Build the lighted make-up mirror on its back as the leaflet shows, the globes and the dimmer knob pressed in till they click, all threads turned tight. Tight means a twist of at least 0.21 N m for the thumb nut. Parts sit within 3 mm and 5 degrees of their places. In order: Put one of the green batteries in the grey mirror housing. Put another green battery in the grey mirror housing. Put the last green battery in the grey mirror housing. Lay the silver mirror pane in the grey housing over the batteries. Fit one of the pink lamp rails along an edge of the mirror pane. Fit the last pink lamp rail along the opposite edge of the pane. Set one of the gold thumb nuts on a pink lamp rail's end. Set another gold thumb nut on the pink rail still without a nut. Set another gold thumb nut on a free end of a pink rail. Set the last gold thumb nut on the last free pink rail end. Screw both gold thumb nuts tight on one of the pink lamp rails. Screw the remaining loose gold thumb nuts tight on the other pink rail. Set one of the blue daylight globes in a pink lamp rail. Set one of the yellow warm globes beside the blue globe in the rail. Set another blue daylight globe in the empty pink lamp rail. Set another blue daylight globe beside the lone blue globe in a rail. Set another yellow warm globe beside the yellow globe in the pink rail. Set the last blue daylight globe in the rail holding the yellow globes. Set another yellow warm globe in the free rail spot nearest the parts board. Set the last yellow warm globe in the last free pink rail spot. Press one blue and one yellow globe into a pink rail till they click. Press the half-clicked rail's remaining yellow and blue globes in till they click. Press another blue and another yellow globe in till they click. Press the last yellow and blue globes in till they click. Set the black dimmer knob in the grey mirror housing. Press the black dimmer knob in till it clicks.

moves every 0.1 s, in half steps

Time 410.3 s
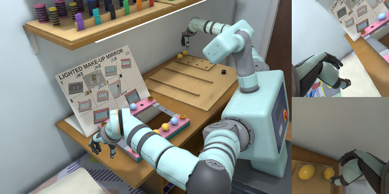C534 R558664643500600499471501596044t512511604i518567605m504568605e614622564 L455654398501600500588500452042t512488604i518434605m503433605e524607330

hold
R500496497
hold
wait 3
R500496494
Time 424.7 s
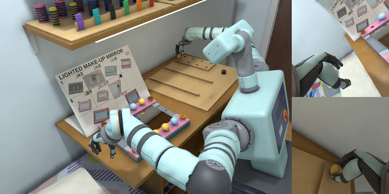C534 R547673629500600500455500589027t513519605i518559606m503559605e618623565 L455654398501600500588500452042t512488604i518434605m503433605e524607330

Rt501512497i499493498m500499499
R501494499t501513497i500491498m500496499
R501490499i500491498
R501480499t501512497i500490497m500496499e494492500
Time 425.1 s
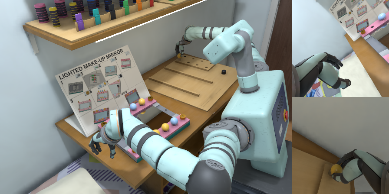C534 R547672630500600500455500589024t513522604i518558605m503558605e618623565 L455654398501600500588499452042t512488604i518434605m503433605e524607330

R503462497e494486494
R497446483i499490498
R487434462500496500500
R476440431500490500500
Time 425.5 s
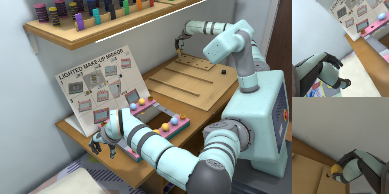C534 R545660624500600500453500588024t512521604i518557605m503558605e620618563 L455654398501600500588499452042t512488604i518434605m503433605e524607330

R466466398500486500500
R457484381500484500500
R454490378500482500500
R452492379499480499500e489486497
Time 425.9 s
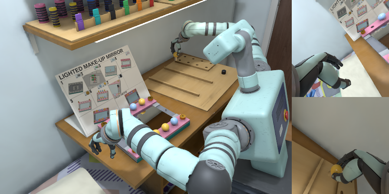C534 R536657598500600501442499581024t512521604i518557605m503558605e624616562 L455654398501600500588499452042t512488604i518434605m503433605e524607330

R449494379497482500500
R446492379497482500500
R445492380497482500500
R443492381497482500500
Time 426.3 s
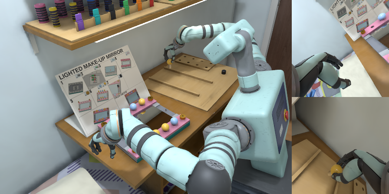C534 R524656572500600501431500573024t512521604i518557605m503558605e617613562 L455654398501600500588499452042t512488604i518434605m503433605e524607330

R440492384500482500500e434482493
R439490386500482500500
R437490387499482501500t502513497
R436492388499480501500
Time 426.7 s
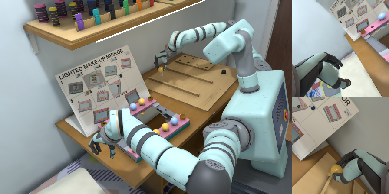C534 R510654546500600501422499563024t512521604i518557605m503558605e601609559 L455654398501600500588499452042t512488604i518434605m503433605e524607329

R435492390497482500500
R432490393497482500500
R430490394500482500500
R429492396501482501500
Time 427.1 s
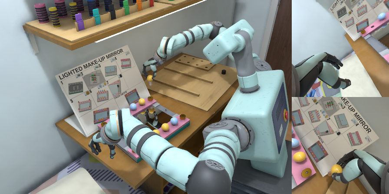C534 R494653522501600501414500551024t513521604i518557606m503558605e581606551 L455654398501600500588499452042t512488604i518434605m503433605e524607329

R426490396500482503500e411498439
R425490397499482501500e415500432
R423490401499482501500
R421490404500482503500
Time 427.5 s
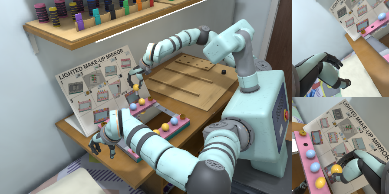C534 R477651498501600501408501539024t513522604i518557606m503558605e562606535 L455654397501600500588499452042t512488604i518434605m503433605e524607329

R418492404500482503500
R415492407499482504500
R413494408499482504500
R430510425500486503500
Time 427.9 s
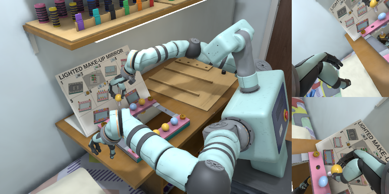C534 R458651477501600500403501526024t513522604i518557606m503558605e546612512 L455654397501600500588499452042t512488604i518434605m503433605e524607329

R457536452500490503500
R479546479
R494540497
R501534504
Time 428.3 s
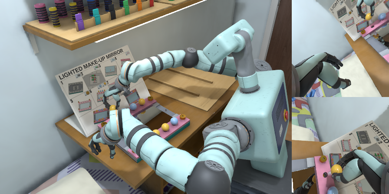C534 R453661472500600500403500523024t513522604i518557606m503558605e542619503 L455654398501600500588499452042t512488604i518434605m503433605e524607329

R503528503
R503520500
hold
R504500501
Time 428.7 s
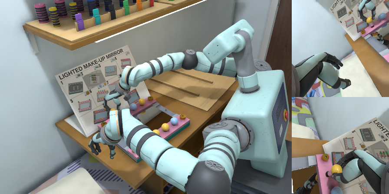C534 R453665472500600500403500523024t513522604i518557606m503558605e542622504 L455654397501600500588500452042t512488604i518434605m503433605e524607329

hold
hold
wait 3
R506496503
hold
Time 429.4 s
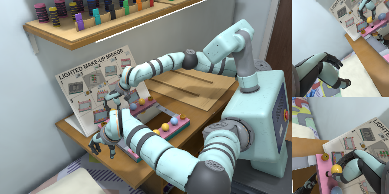C534 R453665472500600500403500523024t513522604i518557606m503558605e542622505 L455654397501600500588499452042t512488604i518434605m503433605e524607329

hold
hold
R506510497
R507522496e497510497
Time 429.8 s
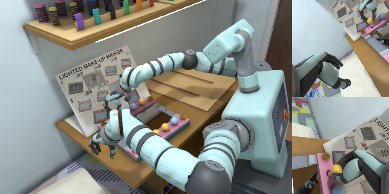C534 R454667472500600500403500523024t513522604i518557606m503558605e542622505 L455654397501600500588500452042t512488604i518434605m503433605e524607329

R504526499e497510497
R504522501
R504512501
R504502501
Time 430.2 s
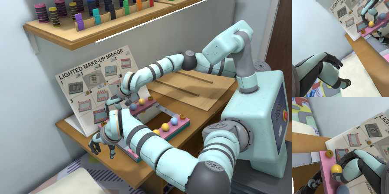C534 R454672472500600500403500523023t513522604i518557606m503558605e541623506 L455654398501600500588500452042t512488604i518434605m503433605e524607330

hold
hold
hold
Rt502509498i499492498 Lt500497500i500503500m500502500
Rt501503500i500497500m500499500 Lt501493500i500504500
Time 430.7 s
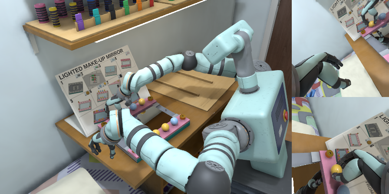C534 R454672472500600500403500523023t513522604i518557606m503558605e541624506 L455654397501600500588500452042t512488604i518434605m503433605e524607330

Rt500499500i500501500m500501500 Lt502474494i500516497m500508499
Rt499499500i500501500m500502500 Lt500496500i500503500m500501500
Rt499499500i500502500m500503500 Lt499505500i500497500m500501500
Rt500498500i500502500m500503500 Lt499513502i500492501
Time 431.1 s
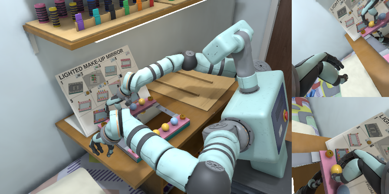C534 R454672472500600500403500523027t513520605i518559606m503559605e541624506 L455654397501600500588500452026t513477604i518441605m503437605e524607330

Rt500496500i500505500m500504500
hold
Rt500497500
Rt500498500i500501500
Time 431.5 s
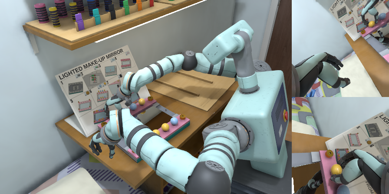C534 R454672472500600500403500523035t513516605i518564606m503563605e541624506 L455654398501600500588499452036t512485604i518436605m503437605e524607330

R504492501 L503496503
R504474501 L503498523500508500500
R509456506499498499500 L503500548500518500500
R531454528499492499500 L503504576500528500500
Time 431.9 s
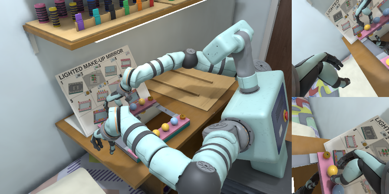C534 R455666473500600500402500522036t513515605i518564606m503563605e542621506 L455654405501600500583499444036t512485604i518436605m503437605e520608331

R557460551500486500500 L503506602501536501500
R578474569500482500500 L502506617501542501500
R585484573500482500500 L502506620501544501500
R568490559499484499500 L503508619501544501500
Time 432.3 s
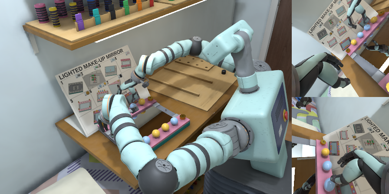C534 R470661488499600500400499509036t513515605i518564606m503563605e553616529 L455657431501600500561499421036t512485604i518436605m503437605e499617342

R547492538500488497500 L503508619501542501500e414548592
R527494518 L502508617501542501500e424544602
L502508617500544503500e437540606
L502508615501542501500
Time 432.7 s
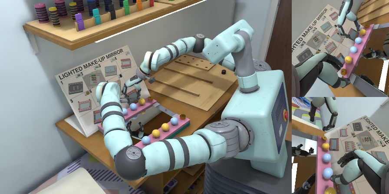C534 R475660491500600500400500505036t513515605i518564606m503563605e558616536 L454659457501600499531499405036t512485604i518436605m503437605e482627363

R503498500 L502506606501538501500
L504504581501528501500
L504502552501518501500
L501498524501510501500
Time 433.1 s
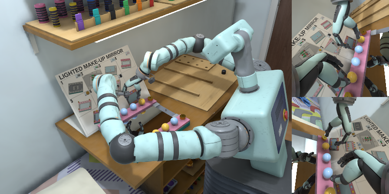C534 R475661492500600500400500506036t513515605i518564606m503563605e558616536 L454661473501600499512499401036t512485604i518436605m503437605e476632381

hold
hold
hold
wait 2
L504496501
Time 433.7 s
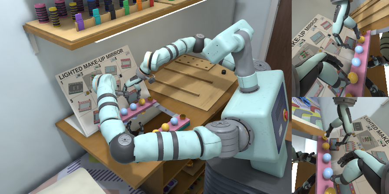C534 R475661492500600500400500506036t513515605i518564606m503563605e558616536 L454661473500600500512500401036t512485604i518436605m503437605e476632382

R501496501
hold
R503498500
hold
hold
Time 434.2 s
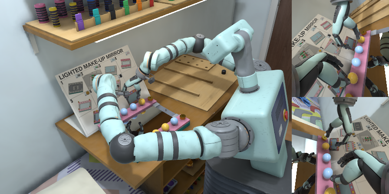C534 R475661492500600500400500506036t513515605i518564606m503563605e558616536 L454661473500600500512500401036t512485604i518436605m503437605e476632382

R503496500 Lt500487500i500513500m500513500
Lt500484500i500515500m500516500
Li500514500m500514500
hold
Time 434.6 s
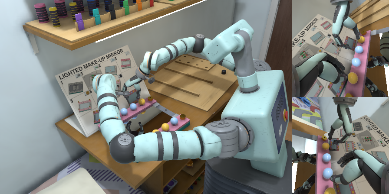C534 R474661492500600500400500506036t513515605i518564606m503563605e558616536 L454661473500600500512500401010t512472605i518449605m503450605e476632382

hold
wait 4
Rt500513500i500488500m500487501
Rt500516500i500484500m500484501
Rt500514500i500485499
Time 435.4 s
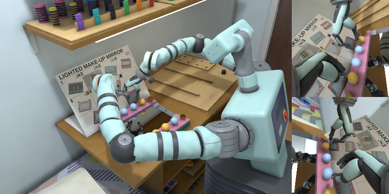C534 R474661492500600500400500506020t513523605i518556606m503555606e558616536 L454661473500600500512500401005t513469604i518452605m503452605e476632382

hold
hold
hold
hold
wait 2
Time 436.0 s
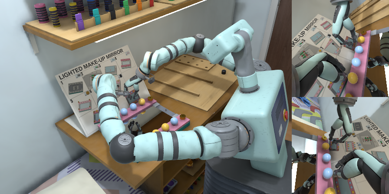C534 R474661492500600500400500506004t513531605i518548605m503547606e558616536 L454661473500600500512500401005t513469604i518452605m503452605e476632382

R503512500499500501500 L501512499
R501528499 L501528499501500501500
R501526499 L501524499
R503516500 L501516499
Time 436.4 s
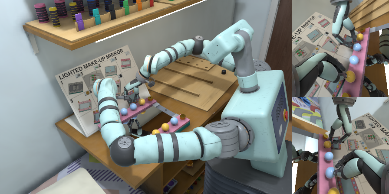C534 R474666491500600500400500506004t513531605i518548605m503547606e557619536 L454665473500600500512500401005t513469604i518452605m503452605e476635381

R504516499 L504514499
R506520500 L506520500499500501500
R504526501 L503526500
R503532500m501501500 L501530501
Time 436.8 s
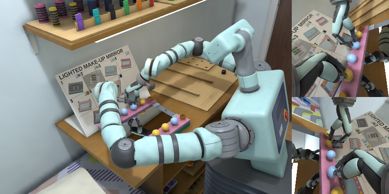C534 R475669491499600500400499506004t513530605i518548605m503547604e557621537 L454669473499600501512501401005t512469604i518452605m503452604e476636380

R501532501t500501499m501502501e494516500 L500532500m501499502
R499526501m502502502e497508500 L496524501t501498500
R499500501m502501503 L496498501t502496500m501498504
R503476503i500498501m501501504 L501474504t501494499m501496505
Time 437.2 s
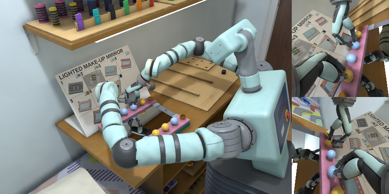C534 R475669492499600500400499506005t513531604i518549605m504548605e557621536 L454669473499600500512500401006t513471605i518452605m504453605e476637381

R523472517i499497500m500501504 L523472520t501493499m501495505
R548478534i500499500m499499501 L547478532t500495499m500499501
R558490541m499498498 L557488539t499501500m499502498
R548500537t500500501i500501500 L550500538t499504500m499503496
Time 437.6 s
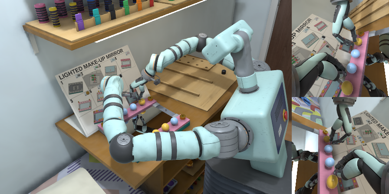C534 R482666498499600500400499505004t513531604i518546605m504548608e564618544 L461666479499600500512500401001t514465604i518452605m504450608e476635385

R526514523i500501500 L527514521
R507524507m500500499 L509524506
R501526499 L500528500
R503530497i500501500m500501500 L500530497
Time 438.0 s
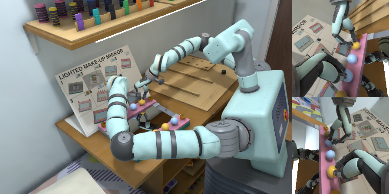C534 R485669501499600500400499505004t513530605i518547605m504547605e567619547 L465669482499600501512501401006t512470604i518452605m504451605e476636387

R501530501t500501499m499502500 L500530500t500499501m500502501
R500524500i501500500 L496524501t501498501
R499500501t500500498m499501501 L496498501t502497501m500504502
R501476499i501498500m500500502 L499474499t502496500
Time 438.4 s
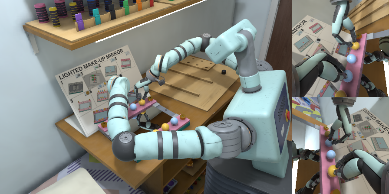C534 R485669501499600499400499506005t513531604i518549605m503549605e567620547 L465669482499600500512500401005t512470605i518452605m503452606e475637388

R516468482t500499500i501497500m501499501 L516468482500508500500t502496499
R539470457t500499501i500499500m501499500 L539470457501520501500t501498499m500500499
R565482429 L563482431501532499500t499501499m500498499e508490443
R579492412i499501500 L579492412500544497500t499503500
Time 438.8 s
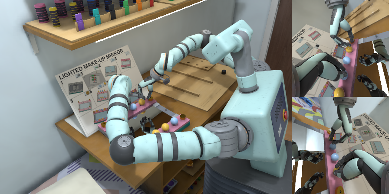C534 R493664492499600500400499506005t513530604i519547605m504548606e568614545 L472664474499600500498500400001t514467604i518452605m503454606e477633379

R585498404m500500499 L583498402499548499500
R580500408 L579500406499546499500
R552500445 L551500443499530499500
L520498483
